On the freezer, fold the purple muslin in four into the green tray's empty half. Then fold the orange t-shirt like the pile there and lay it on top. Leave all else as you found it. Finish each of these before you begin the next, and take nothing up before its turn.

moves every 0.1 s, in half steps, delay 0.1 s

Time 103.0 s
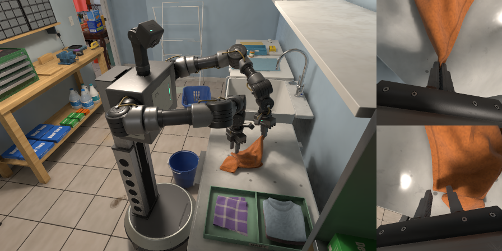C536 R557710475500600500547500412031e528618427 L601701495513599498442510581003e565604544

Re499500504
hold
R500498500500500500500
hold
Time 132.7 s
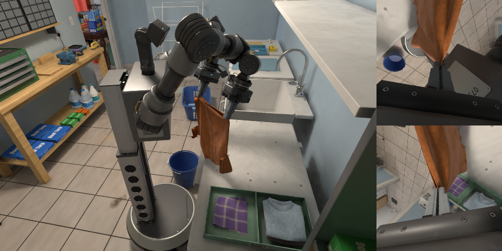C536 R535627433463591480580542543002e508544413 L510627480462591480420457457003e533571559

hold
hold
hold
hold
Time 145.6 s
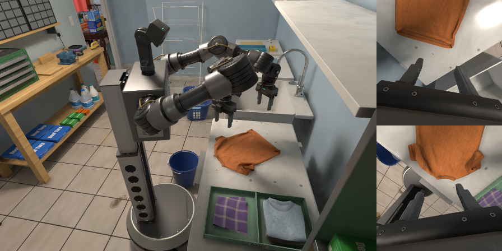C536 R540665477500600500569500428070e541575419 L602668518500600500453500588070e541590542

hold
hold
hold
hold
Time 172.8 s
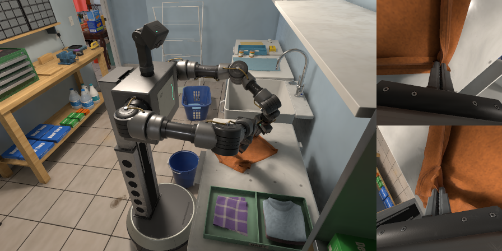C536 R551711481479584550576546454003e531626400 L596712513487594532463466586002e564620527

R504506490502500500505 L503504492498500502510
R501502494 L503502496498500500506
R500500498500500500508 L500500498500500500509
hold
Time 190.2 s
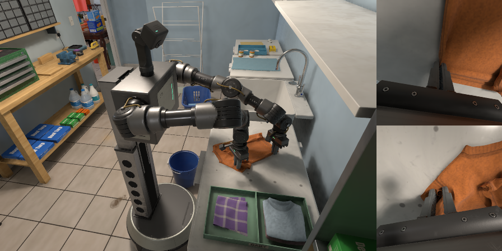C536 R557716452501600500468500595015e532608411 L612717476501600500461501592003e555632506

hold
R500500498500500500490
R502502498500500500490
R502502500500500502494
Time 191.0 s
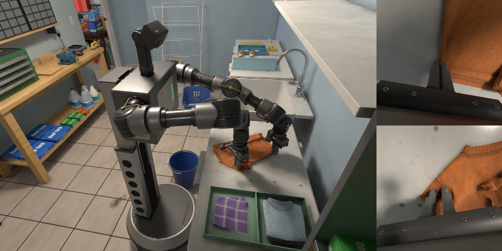C536 R557716452500600500468500595013e532608411 L612717476501600500461501592003e555632506

R502500500500500500493
R502500500500500500493
R500500500500500500495
hold
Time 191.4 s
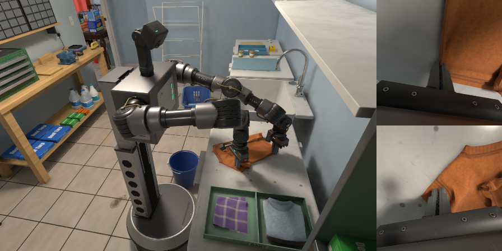C536 R557716452500600500468500595003e532608411 L612717476501600500461501592003e555632506

hold
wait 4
R505490495500504500500 L498504500500500502500
R510480490500508500500 L498500502
R513472486500510500500 L497496504500500502500
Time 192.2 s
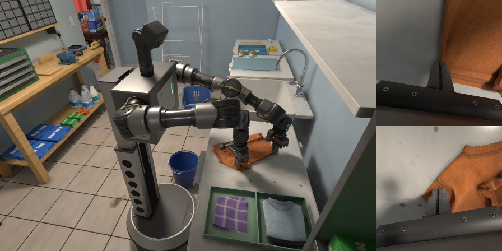C536 R557715452500600500469500595003e532607411 L612717476501600500461500592003e555632506

R512472488500510500500 L497492506
R512470488500510500500 L497490506500500502500
R510472488500510502500 L497490506
R510472488500508502500 L497492504
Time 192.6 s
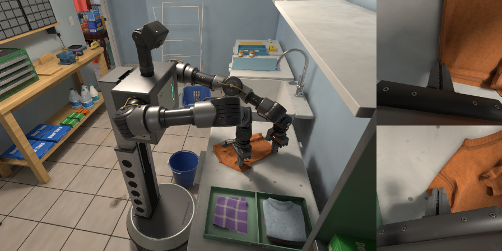C536 R560710450500600500475500597003e531604408 L612716477500600500461500592003e556631507

R512472488500508500500 L497492506
R514470490500508500500 L497492508
R512472490500508500500 L497492508
R512472490500508500500 L497494508
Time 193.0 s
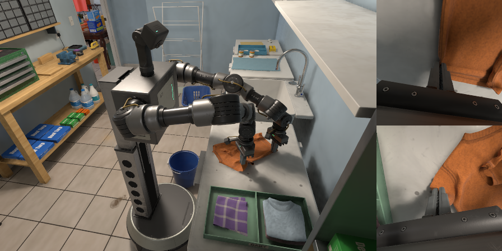C536 R562704447500600500481500598003e529600407 L611714478499600500461500592003e557628510

R512474490500506500500 L497494508
R509482494500504500500
L498498502
hold
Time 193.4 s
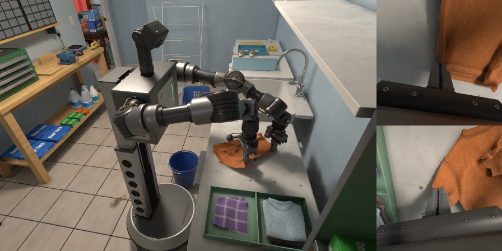C536 R565699445500600500485500599003e528597406 L611713479499600500461500592003e558626512

hold
hold
hold
R494490511500502500500 L499498506498498500500
R490482523498504500500 L497492508
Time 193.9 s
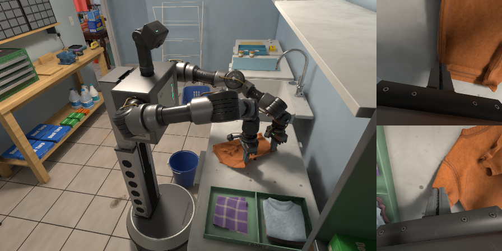C536 R565699445500600500486500599003e528597406 L610713479499600500461500592003e558626512

R487476530498504500500 L496488511496500497500
R486478532500504500500 L494488511496500497500
R489482530500506500500 L496490511494500497500
R489488530500506500500e499486518 L496494510494500497500
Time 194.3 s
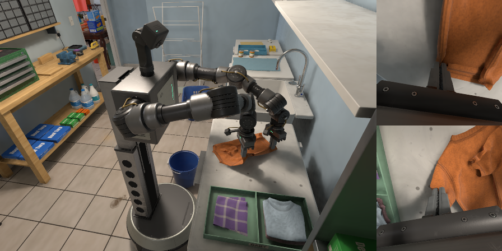C536 R562695451500600500488500599003e528595409 L610711481501600497460503592003e561622519

R487492530498506500500 L496496510494500497500
R486494532498506498500 L496496510492500497500
R486496534498506498500 L496496510490500496500
R486498534498506500500 L496498510489500496500
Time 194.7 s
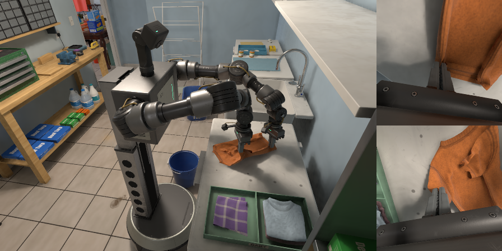C536 R560693457501600499493501600003e528593413 L609710483503600493461508592003e564619528

R486498534498506500500 L494498509489500496500
R486498534496506499500 L494500509490500496500
R486500532496506497500 L496500511491500494500
R486502532496506497500 L496500510490500496500
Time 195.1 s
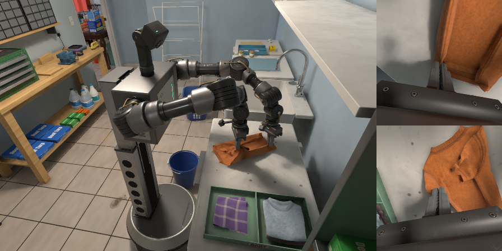C536 R557693464501600497497503600003e529593418 L608710485506599486461515591003e567618538

R486506532496506497500 L496500510489500496500
R488510532496506499500 L495500507489500496500
R488514532496506499500 L494502509489500496500
R489516530496506497500 L496502510490500496500
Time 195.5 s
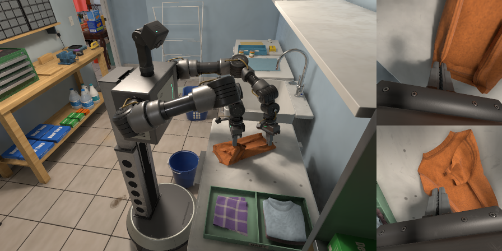C536 R555694470502600494501506600003e530594425 L607710487509597479462523589003e568618547

R487518528496506497500 L497502508490500496500
R487518526496506497500 L497500506491500494500
R487520526496506497500 L497502508489500494500
R489522527494506497500 L496502510489500496500
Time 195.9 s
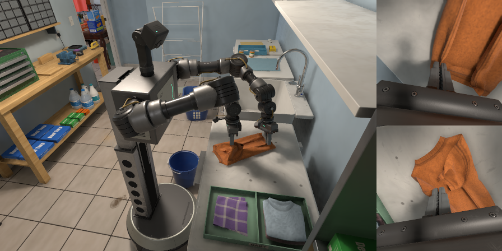C536 R552698476504600491505508600003e531597432 L607711488512595472462530588003e568620555

R490526525494506497500 L497504508489500496500
R490528523494506497500 L497504508487500496500
R491528519494506497500 L495504507487500494500
R493528517494506497500 L497504508485500493500
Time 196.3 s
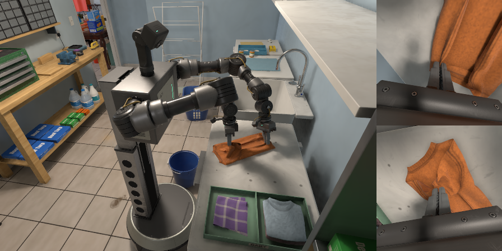C536 R551702480505599488509511599003e532601439 L606711490515593466463537585003e568622563

R493530515495506495500 L497504508483500493500
R494532513495506495500 L497506508483500493500
R497520508 L497502504
hold
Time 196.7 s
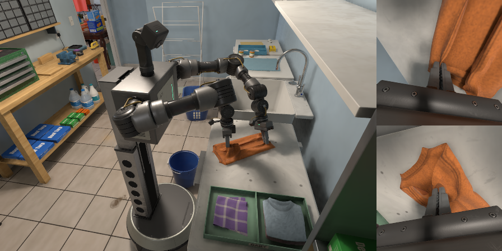C536 R549709484507598484513515598003e532605445 L606712491520587455466549580003e567626572

hold
hold
hold
R500500502 L500500502
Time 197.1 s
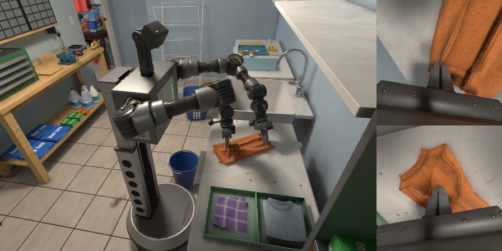C536 R549709484507598484514515598003e532606446 L605712491520587455466549580003e567626574

R499504504502500502500 L500502502498500500500
R499510504506502503500 L497504504
R499512504508502503510 L497504504
R499510504508500503504 L499502504
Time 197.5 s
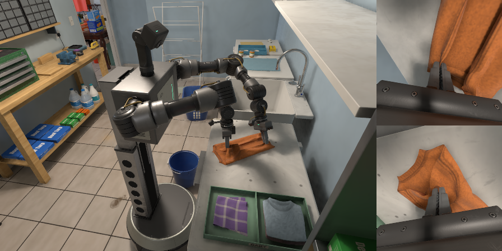C536 R549711484506599486514513598003e532607446 L605713492520586454466550579003e566627574

R499504504506500503506 L500502502500502500506
hold
L500500502
hold
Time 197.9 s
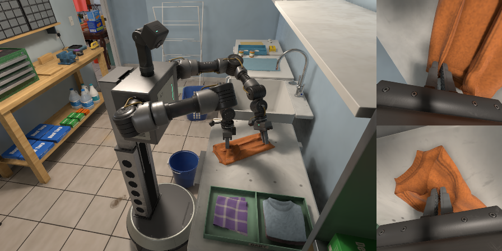C536 R549711485504599489514511598007e533608443 L605713492519587454466550580008e566627575

R498500500500500500506 L500498500500500500505
L498498500
hold
R500500500
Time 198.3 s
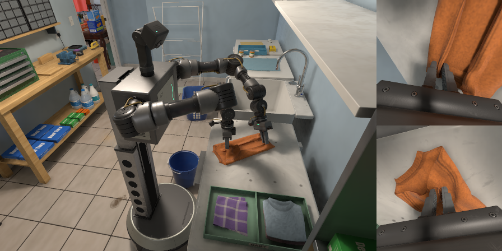C536 R549711485504599489514511598013e533609443 L605713492519587454466550580013e566627575

R500500502502500500503 L500500502500500500504
R499500504 L499500504502500500500
R497500508506500503500 L496500510504500501500
R496500513508500503500 L493500515506500503500
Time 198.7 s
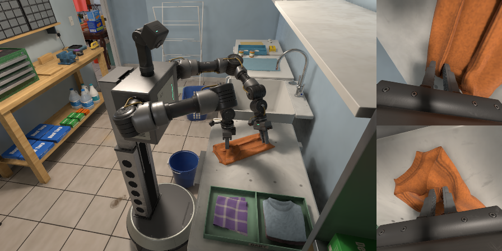C536 R549712486504599490514510599016e533609443 L605713493519587454466550580017e566627575

R495500517510500504503 L490500521508500503500
R497498520510500504500 L490498523508500503500
R497492518508500503500 L490492521511500504504
R500482514506502503500 L493482519517500507500
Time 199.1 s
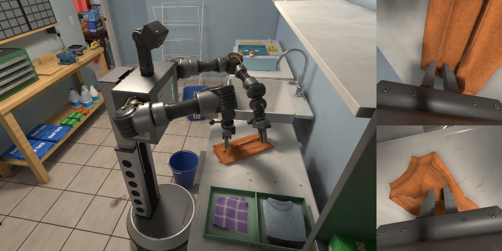C536 R548711489501600496514504599019e533610441 L603713497517589459465545582017e566625576

R501470508506504503505 L494466513523500510507
R503456505506506501500 L492454513526498513500
R504448499504510501500 L490450508522492512500
R505448495502518500500 L488452508514480511500
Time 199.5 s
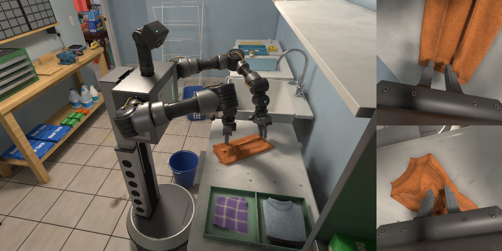C536 R548705491500600500517500599024e533607440 L602706500511595472462530588024e567618571

R508452487500524500504 L486456508506472509504
R512454480500528500500 L483458505503468509500
R516454468500528500500 L479460504503466509500
R519454459500526500500 L473460503505466509500
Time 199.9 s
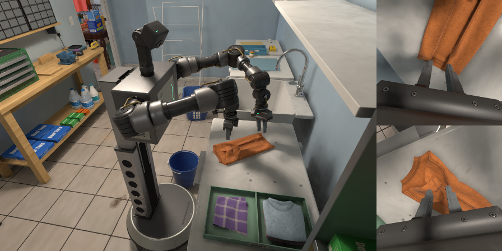C536 R550695488500600500533500595028e532601435 L599697501510597479444523580028e567611568

R523452449500526502504 L471460503503468509504
R527452442500526502500 L467462502503468509500
R530452434500526500500 L463464504503468509500
R533452429500526500500 L459466503502466511500
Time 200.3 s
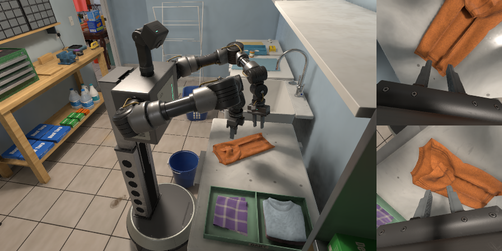C536 R554687479499600500547500588032e531596427 L594691502509598482428519567032e566607569

R535452419500528500504 L455466502502466511504e493470503
R536452413500528500500e477454447 L453466500503468509500e489456496
R529460428500520500500e476456463 L462474499503474507500e491460494
R515478460500510500500 L478486500
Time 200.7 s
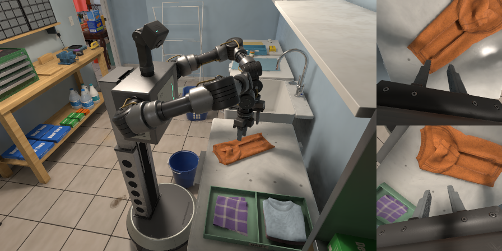C536 R562676461500600500565500576036e527589415 L584683502507599486413512547036e565601569

hold
hold
hold
R500500500
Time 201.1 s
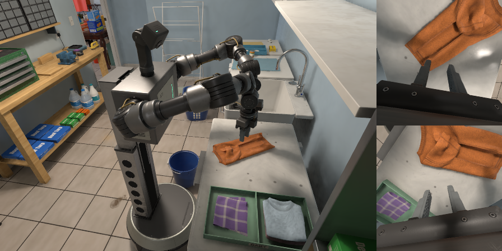C536 R563675459499600500566500575036e526586413 L583682503506599487411511544036e564598569

hold
L496500497
L496500497
hold
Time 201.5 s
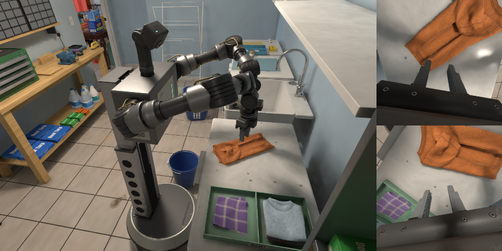C536 R563675458499600500566500575036e526586413 L582682502506599487411511544036e564598569

hold
hold
B500500501
B501500509
B502500525
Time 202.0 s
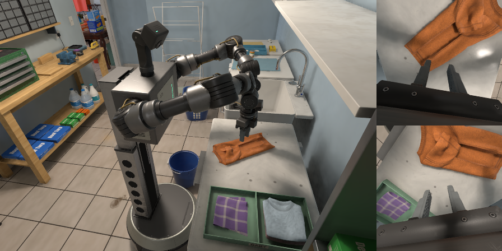C536 R563675459499600500566500575036e526586413 L582682502506599487411511544036e564598569

R501500504 L501500504 B503500543
B503500556
L501500508 B504500564
B504500566
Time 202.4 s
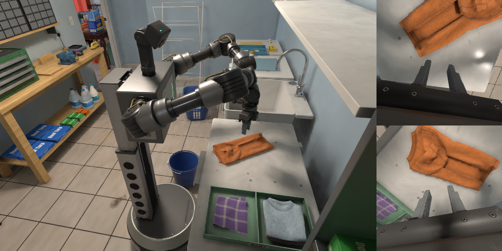C536 R569675476499600500555500583036e536586423 L582682522507599488406511532036e556598582

B504500564
B503500556
B503500543
L498500498 B502500527
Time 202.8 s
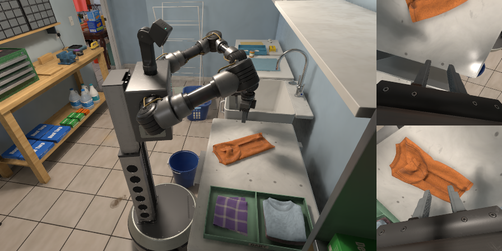C536 R572675500499600500539500592036e549586442 L576682547510599489402511514036e539598602

B501500511
R501500494 L501500492
hold
hold
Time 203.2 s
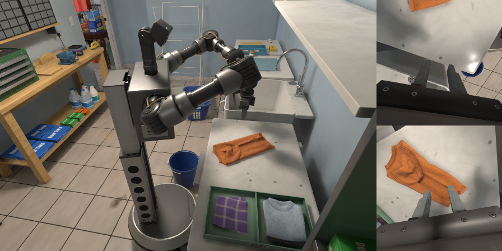C536 R572675503499600500536500593036e553586448 L575682551510599489401511511036e534598607

hold
L499500504
hold
R498500498
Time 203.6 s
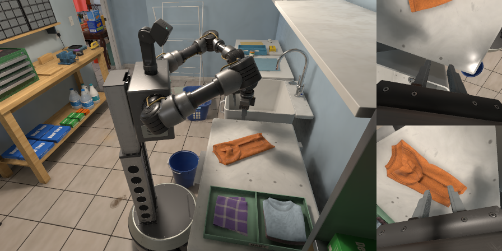C536 R572675503499600500536500593036e552586447 L575682551510599490401511511036e535598607

hold
hold
hold
R521516494500512500500 L514512480496492501500
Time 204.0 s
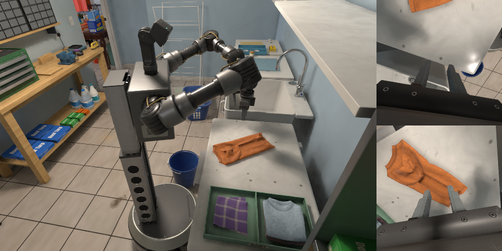C536 R572675503499600500536500593036e552586447 L575682551510599490401511511036e535598607

R543534487502526502500 L530526459493484503500
R556546481502534502500 L540536444493480503500
R560548480504534503500 L543536441493480503500
R556546481502532500500 L538534444491480503500
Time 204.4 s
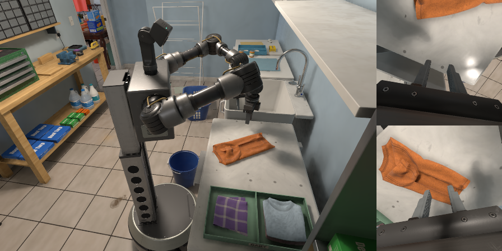C536 R580681501498600501551500586036e555591447 L580687543509599487400509500036e538602601

R554544483502532500500 L536532445489480502500
R551542485502532500500 L536532447491478503500
R556544483502532502500 L538532446491478503500
R556544481502532502500 L540534444491480503500
